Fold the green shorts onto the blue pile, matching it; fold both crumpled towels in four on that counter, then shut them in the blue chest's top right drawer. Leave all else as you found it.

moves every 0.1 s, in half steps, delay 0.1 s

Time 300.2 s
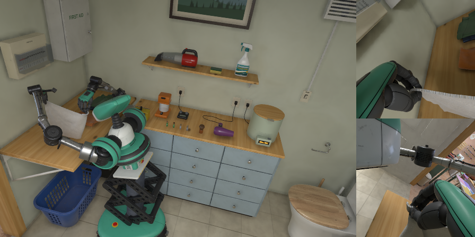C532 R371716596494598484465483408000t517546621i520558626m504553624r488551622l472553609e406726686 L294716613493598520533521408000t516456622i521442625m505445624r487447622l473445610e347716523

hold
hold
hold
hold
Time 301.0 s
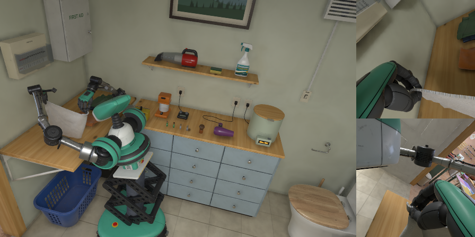C532 R371716596494598484465483408000t517546621i520558626m504553624r488551622l472553609e406726686 L294716613493598520533521408000t516456622i521442625m505445624r487447622l473445610e347716523

hold
hold
hold
hold
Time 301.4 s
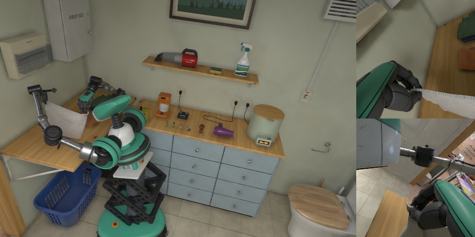C532 R371716596494598484465483408000t517546621i520558626m504553624r488551622l472553609e406726686 L294716613493598520533521408000t516456622i521442625m505445624r487447622l473445610e347716523

hold
hold
hold
hold
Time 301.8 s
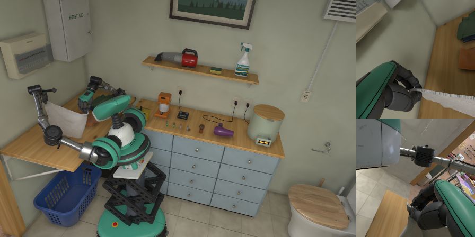C532 R371716596494598484465483408000t517546621i520558626m504553624r488551622l472553609e406726686 L294716613493598520533521408000t516456622i521442625m505445624r487447622l473445610e347716523

hold
hold
hold
R502484500494500501500 L502482500509500502500
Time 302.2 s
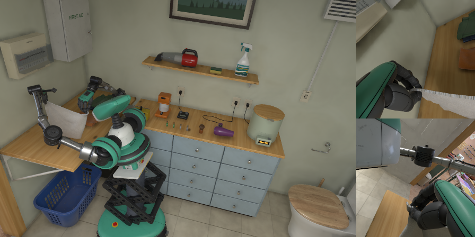C532 R371716596494598484465483408000t517546621i520558626m504553624r488551622l472553609e406726686 L294716613493598520533521408000t516456622i521442625m505445624r487447622l473445610e347716523

R504468501489498505500t502522488i500481492m500494497 L500468498518500506500t503476488i499516494m500506498
R506462501487498505500t502523488 L499462496522500507500t503475486i499517493m500506497
R504462501487500505500t501523487 L499462496522502507500m500507497
R504462501487500505500t500524487i496481492r500499500l500499500 L499464496522500507500t503474486i499518493r500501500l500501500e500506471
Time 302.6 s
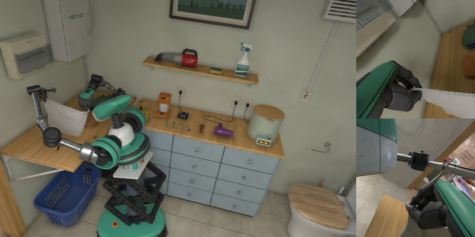C532 R371709596490596475466473410000t520547622i525557626m504551623r488551622l472553609e407726687 L293709613488593534531536412000t516455622i522442625m504445624r487447622l473446610e346718519

R506464501489500505500m500496498 L500464498522500507500e500504473
R506462501489500505500 L499464496522500507500
R506464509487500505500i496479492m501495498r500499500 L501466504520500508500t502474486m500507497
R512470542e524506517 L509472541511500504500r500501500l500501500
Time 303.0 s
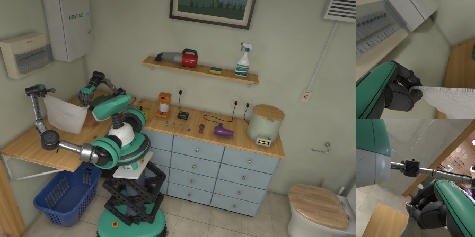C532 R372701596487594467467465412000t519547621i523558626m504551623r488550622l472552609e408725687 L293702613483587547529550418000t517455622i524443625m504446624r487448622l473446610e346719514

R514480560i497479491l500499500e534504521 L513478558504500501500
R494504466t501525487i497479491r500499500e483486488 L492504467t502474486m501506497
R473524375e436474453 L471524375
R492506463t499525486e490496494 L490506463
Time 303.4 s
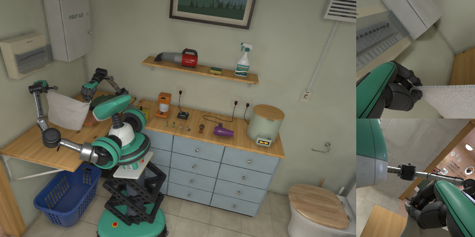C532 R371701592487593465468462413000t523546622i529555626m505549623r487549622l472551609e405723685 L292701609482585550528553420000t518454622i524443625m504447624r487449622l473447610e346721509

R525480601t497526486i491482492m500496498 L523480601
R515496546i490482492 L517494547e501490520
R484522411 L487520415e501528416
R490504455i493480491l500499500 L486506456e497510478
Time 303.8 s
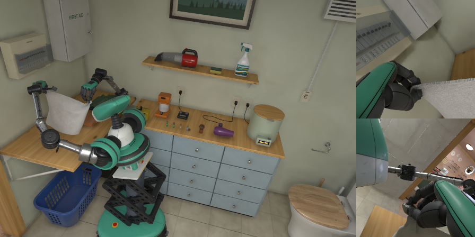C532 R372701595486592464468461414000t519548622i521558627m505548622r488548622l472551609e406724685 L293701612482585549528552419000t518454622i524443625m504447624r487449622l473447610e346721510

R518480580i498477490 L514480581e504466587
R514496542 L517494545e501490522
R486522421 L491522424e498530418
R483514416r500499500 L481514416
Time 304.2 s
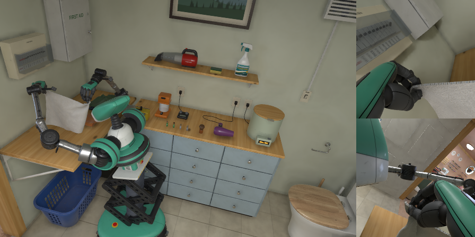C532 R372701595486592464468461414000t522548622i527557627m505548622r488548622l472550609e406724686 L293701612482585549528552420000t518454622i524443625m504447624r487449622l473447609e346721510

R499496496i493478491 L495494497
R513488546e527506520 L513486548
Ri496477490
R504496507t501525486m500497499 L502498502 B500500500
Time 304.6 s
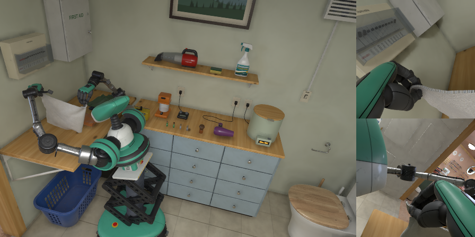C532 R372700595487593465468462413000t518548622i516560627m505547622r488547622l472550609e407725686 L293700614483585550528553420000t518454622i524443625m504447624r487449622l473447610e346720513

Ri503474490m500497499l500499500
R497500488 L496496481
hold
Rt498526485m500497498
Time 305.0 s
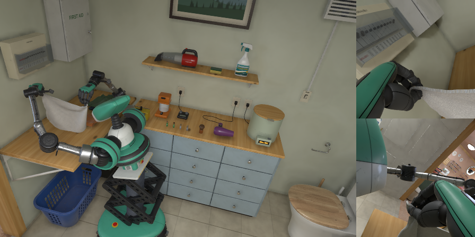C532 R371700593487593465468463413000t521548622i522558627m504546622r488547622l472549609e407725686 L292700610482585550529553420000t518454622i524443625m504447624r487449622l473447609e346720512

hold
L500500500
Rm501497499
hold
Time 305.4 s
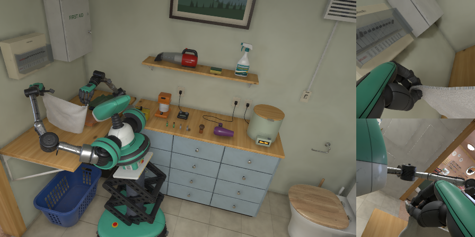C532 R372700594487593465468463413000t522548622i522558627m504546622r488547622l472549609e407725686 L292700611482585550528553420000t518454622i524443625m504447624r487449622l473447609e346720512

hold
hold
hold
hold
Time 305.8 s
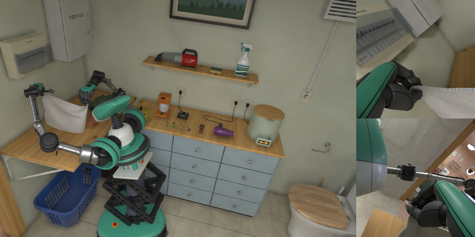C532 R372700594487593465468463413000t522548622i522558627m505546623r488547622l472549609e407725686 L292700611482585550528553420000t518454622i524443625m504447624r487449622l473447609e346720512

hold
hold
hold
hold
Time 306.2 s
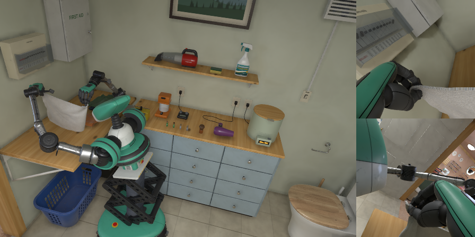C532 R372700594487593465468463413000t522548622i522558627m505546623r488547622l472549609e407725686 L292700611482585550528553420000t518454622i524443625m504447624r487449622l473447609e346720512

hold
hold
hold
hold
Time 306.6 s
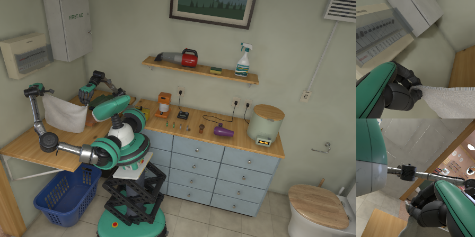C532 R372700594487593465468463413000t522548622i522558627m505546623r488547622l472549609e407725686 L292700611482585550528553420000t518454622i524443625m504447624r487449622l473447609e346720512

hold
hold
hold
hold
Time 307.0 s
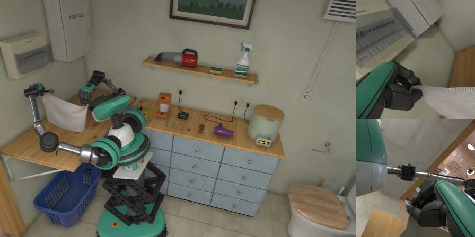C532 R372700594487593465468463413000t522548622i522558627m505546623r488547622l472549609e407725686 L292700611482585550528553420000t518454622i524443625m504447624r487449622l473447609e346720512

hold
hold
hold
hold
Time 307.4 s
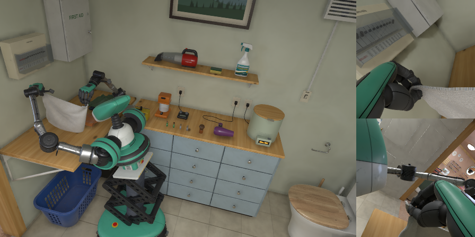C532 R372700594487593465468463413000t522548622i522558627m505546623r488547622l472549609e407725686 L292700611482585550528553420000t518454622i524443625m504447624r487449622l473447610e346720512

hold
hold
hold
hold
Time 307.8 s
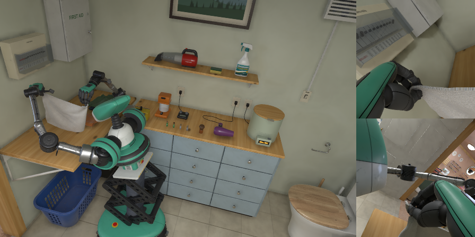C532 R372700594487593465468463413000t522548622i522558627m505546623r488547622l472549609e407725686 L292700611482585550528553420000t518454622i524443625m504447624r487449622l473447609e346720512

hold
hold
hold
hold
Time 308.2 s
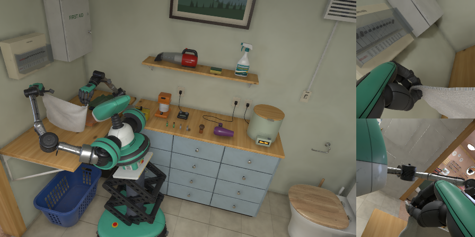C532 R372700594487593465468463413000t522548622i522558627m505546623r488547622l472549609e407725686 L292700611482585550528553420000t518454622i524443625m504447624r487449622l473447609e346720512

hold
hold
hold
hold
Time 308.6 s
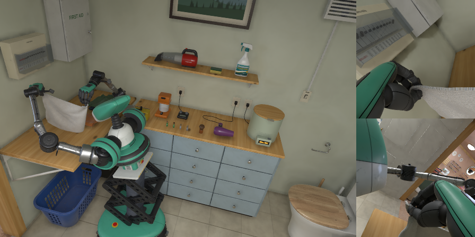C532 R372700594487593465468463413000t522548622i522558627m505546623r488547622l472549609e407725686 L292700611482585550528553420000t518454622i524443625m504447624r487449622l473447609e346720512

hold
hold
hold
hold
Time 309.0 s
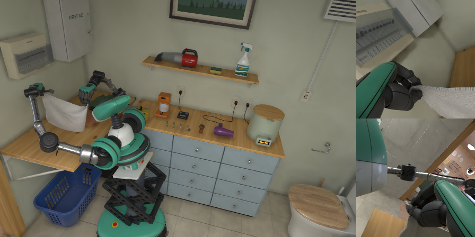C532 R372700594487593465468463413000t522548622i522558627m505546623r488547622l472549609e407725686 L292700611482585550528553420000t518454622i524443625m504447624r487449622l473447609e346720512

hold
hold
hold
hold
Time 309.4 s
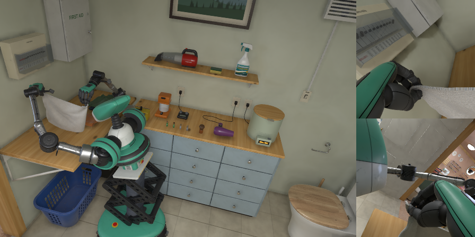C532 R372700594487593465468463413000t522548622i522558627m505546623r488547622l472549609e407725686 L292700611482585550528553420000t518454622i524443625m504447624r487449622l473447609e346720512

hold
hold
hold
hold
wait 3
